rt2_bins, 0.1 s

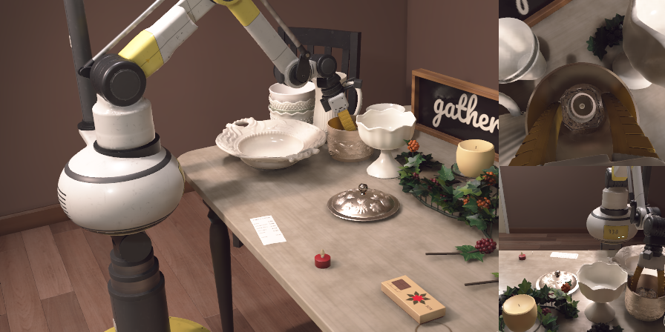R 740 19 52, 35 -13 -93, -35 -94 0, 76. Camera -337 -1812 867, 34 86 -39, 92 -39 -7

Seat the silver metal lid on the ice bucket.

0 128 128 134 128 128 128 81
